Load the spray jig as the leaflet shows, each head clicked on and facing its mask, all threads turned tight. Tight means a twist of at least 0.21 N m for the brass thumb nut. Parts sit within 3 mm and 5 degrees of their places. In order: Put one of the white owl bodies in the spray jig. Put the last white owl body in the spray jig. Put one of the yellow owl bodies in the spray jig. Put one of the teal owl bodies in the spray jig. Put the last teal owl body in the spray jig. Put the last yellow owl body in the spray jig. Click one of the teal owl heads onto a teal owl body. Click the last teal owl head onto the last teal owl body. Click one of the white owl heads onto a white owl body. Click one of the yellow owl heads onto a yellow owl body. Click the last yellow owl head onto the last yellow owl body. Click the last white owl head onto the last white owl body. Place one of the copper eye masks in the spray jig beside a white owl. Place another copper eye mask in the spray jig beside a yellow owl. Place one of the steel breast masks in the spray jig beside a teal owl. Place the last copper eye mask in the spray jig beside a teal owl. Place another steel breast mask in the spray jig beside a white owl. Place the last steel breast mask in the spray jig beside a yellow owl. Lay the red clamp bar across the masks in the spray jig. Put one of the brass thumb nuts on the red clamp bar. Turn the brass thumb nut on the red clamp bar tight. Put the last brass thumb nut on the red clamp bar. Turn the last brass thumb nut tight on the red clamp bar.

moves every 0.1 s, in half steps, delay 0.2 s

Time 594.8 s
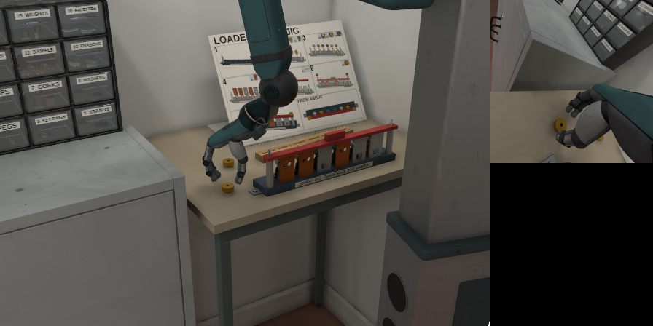C525 R487627513501600503408500540038t515520625i524574625m506574625e503487508

R501524498
R500522500
R502514501
hold
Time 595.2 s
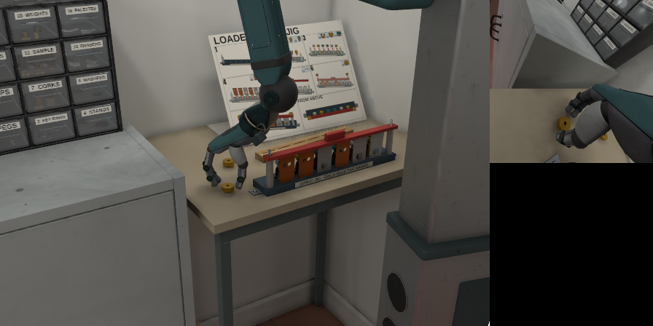C525 R487632512501600502408500540038t515520625i524574625m506574625e504492508

hold
hold
Rt500505500i500495500m500495500
hold
Rt500505500i500495500m500495500
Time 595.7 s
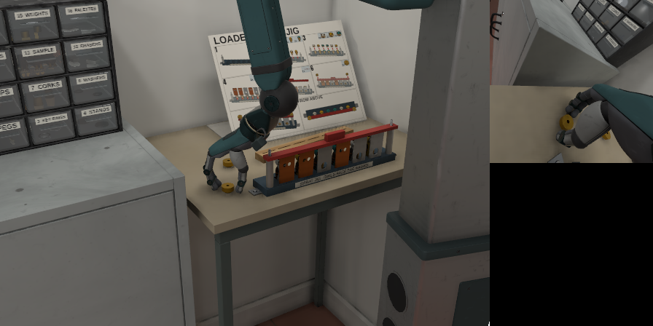C525 R487633512501600503408500540037t515521625i524573625m506573625e504493508

Rt500505500i500495500m500495500
Rt500504500i500495500m500495500
Rt500505500i500495500m500495500
Rt499500500i500495500m500495500
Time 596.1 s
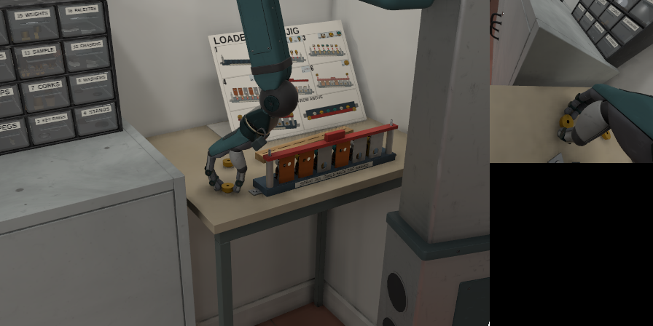C525 R487633512501600503408500540024t515527625i524566625m506566625e504492508

Rt500502499i500499499m500499499
Rt500507498i499498499m500498499
Rt501513497i499497499m500497498
Rt501513497i499495499m500495498
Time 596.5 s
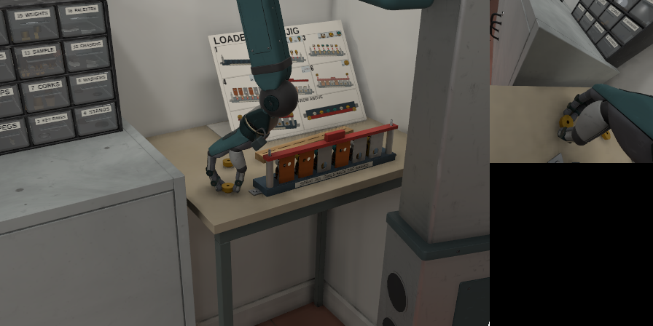C525 R487633512501600503408500540022t515527624i524565625m506564625e504492508

Ri499494498
Ri499493498m500494498
hold
hold
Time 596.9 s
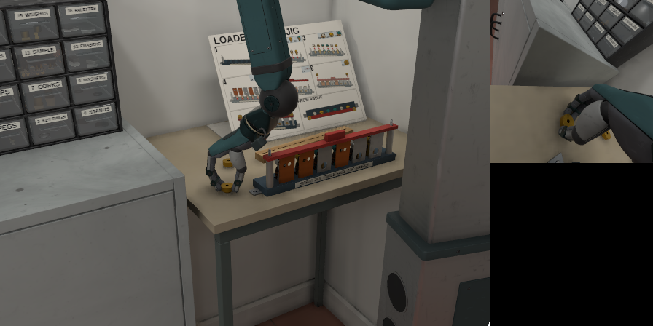C525 R487633512501600503408500540020t515529624i524565625m506564625e504493508

hold
R507478499
R516454498500502500500
R532428497500504500500
R546412494497508501500
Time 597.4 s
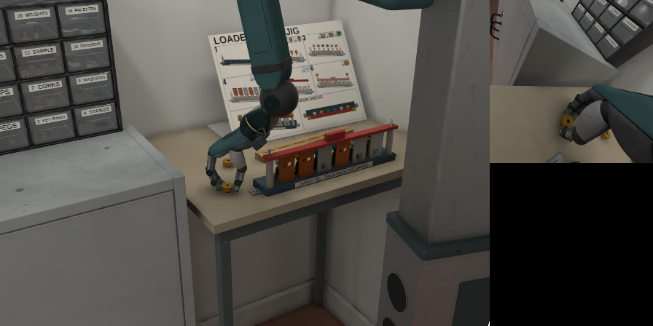C525 R488630512501600503408500540020t515529624i524564625m507564625e504488509

R555402494497508501500
R558404493498508499500
R558424493498510499500
R555454494497510501500
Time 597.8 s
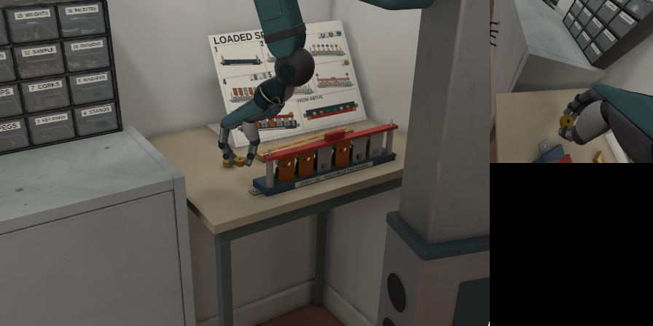C525 R497611511500600502411500545020t515529624i524564625m507564625e505471511

R548488495497510501500
R539514496498508499500
R523516497
hold
